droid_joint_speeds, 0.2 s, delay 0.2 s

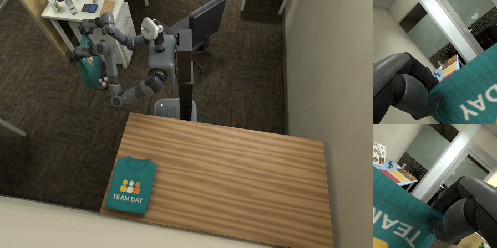R joints 46 20 -11 128 4 -101 28, 582 -163 430, 55 -1 -83, 83 1 55, 2, tips 15 41 122, 25 59 125, 6 60 126, -13 53 121. L joints 55 19 -29 121 -1 -103 44, 581 48 430, 56 -1 -83, -83 1 -56, 2, tips 20 -41 122, 25 -61 126, 6 -58 125, -13 -52 121. Torso joints 582. Base. Camera -115 1042 1557, 0 -41 -91, -100 1 0

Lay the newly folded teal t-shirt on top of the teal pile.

[0.00, 0.00, 0.00, 0.00, 0.00, 0.00, 0.00, 1.00, 0.000, 0.000, 0.000, 0.000, 0.000, 0.000, 0.000, 0.000, 0.000, 0.000, 0.000, 0.000, 0.00, 0.00, 0.00, 0.00, 0.00, 0.00, 0.00, 1.00, 0.000, 0.000, 0.000, 0.000, 0.000, 0.000, 0.000, 0.000, 0.000, 0.000, 0.000, 0.000, 0.000, 0.000, 0.000, 0.13]
